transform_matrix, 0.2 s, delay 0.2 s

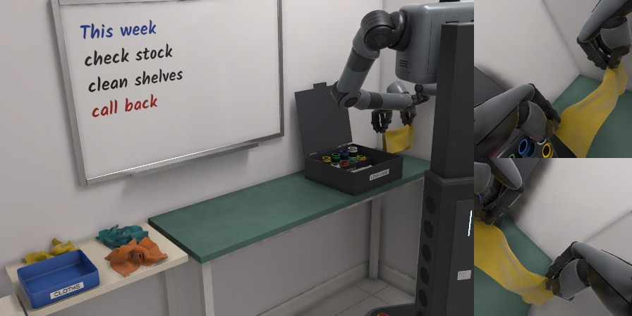R 623 -183 179, 6 -6 -100, 86 51 2, 0, tips 16 37 123, 24 52 125, 6 50 126, -13 48 121. L 546 -28 179, 3 -2 -100, -97 -23 -2, 0, tips 16 -41 121, 23 -47 124, 6 -45 123, -13 -48 121. Base. Camera -1426 887 740, 95 -12 -30, -14 -99 -5
right matrix: -0.508 0.859 0.061 0.623 0.857 0.512 -0.064 -0.183 -0.086 0.020 -0.996 0.179; gripper: 0.000; thumb: 0.016 0.037 0.123; index: 0.024 0.052 0.125; middle: 0.006 0.050 0.126; ring: -0.013 0.048 0.121
left matrix: 0.232 -0.972 0.028 0.546 -0.972 -0.233 -0.019 -0.028 0.025 -0.022 -0.999 0.179; gripper: 0.000; thumb: 0.016 -0.041 0.121; index: 0.023 -0.047 0.124; middle: 0.006 -0.045 0.123; ring: -0.013 -0.048 0.121
base: 0.000 0.000 0.000

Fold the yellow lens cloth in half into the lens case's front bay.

right thumb: 0.022 0.072 0.105; index: 0.022 0.030 0.114; middle: 0.006 0.037 0.118
left matrix: 0.232 -0.972 0.027 0.546 -0.972 -0.233 -0.019 -0.028 0.025 -0.022 -0.999 0.179; thumb: 0.022 -0.070 0.106; index: 0.021 -0.027 0.113; middle: 0.006 -0.037 0.118; ring: -0.012 -0.049 0.121
